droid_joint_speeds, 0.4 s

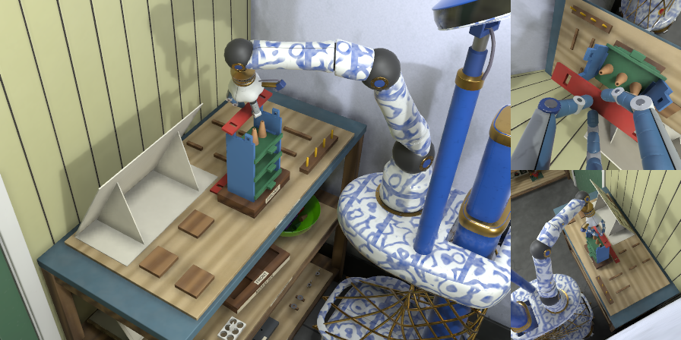R joints -64 22 -39 75 -13 89 -61, 477 177 316, 17 -41 -90, 7 91 -40, 21, tips 0 -14 142, 20 6 146, -21 6 146. Torso joints 500. Base. Camera -275 1302 1290, 41 -63 -67, -84 -55 0

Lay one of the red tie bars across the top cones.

[0.01, -0.02, 0.00, 0.03, 0.02, -0.04, 0.01, 0.95, 0.000, 0.000, 0.000, 0.000, 0.000, 0.000, 0.000, 0.000, 0.000, 0.000, 0.000, 0.000, 0.000]
